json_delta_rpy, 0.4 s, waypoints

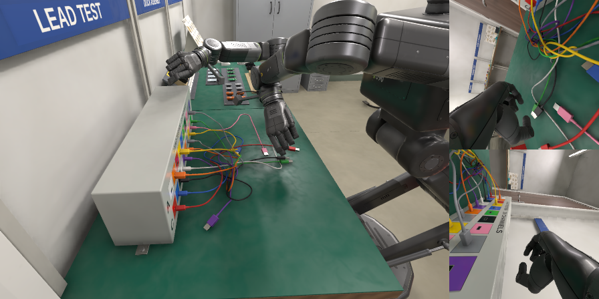R 728 -100 194, 84 34 -42, -17 91 38, 6, tips 17 32 106, 18 62 108, 6 43 74, -10 40 66, -21 39 59. L 381 68 43, -46 12 -88, -25 -97 -1, 16, tips 17 -26 107, 17 -68 108, 6 -44 74, -10 -40 66, -22 -39 59. Base. Camera 572 622 431, -2 -83 -56, -100 4 -2

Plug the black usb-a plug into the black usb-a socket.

{"right": {"position": {"x": -0.1, "y": -0.1, "z": -0.1}, "rotation": {"roll": 0.1, "pitch": 0.1, "yaw": 0.0}, "grip": 0.06, "thumb": {"thumb_x": 0.1, "thumb_y": -0.6, "thumb_z": 0.1}, "index": {"index_x": 0.1, "index_y": 0.2, "index_z": -0.3}, "middle": {"middle_x": -0.3, "middle_y": 0.0, "middle_z": -0.4}, "ring": {"ring_x": 0.0, "ring_y": 0.0, "ring_z": 0.1}, "little": {"little_x": 0.5, "little_y": 0.1, "little_z": -0.4}}, "left": {"position": {"x": -0.1, "y": -0.4, "z": -3.2}, "rotation": {"roll": 2.4, "pitch": 0.2, "yaw": 0.7}, "grip": 0.12, "thumb": {"thumb_x": 0.0, "thumb_y": -4.5, "thumb_z": -1.5}, "index": {"index_x": 0.5, "index_y": 4.0, "index_z": -1.5}, "middle": {"middle_x": 0.0, "middle_y": -0.2, "middle_z": -0.4}, "ring": {"ring_x": 0.0, "ring_y": 0.0, "ring_z": -1.0}, "little": {"little_x": 0.2, "little_y": 0.0, "little_z": 0.1}}}
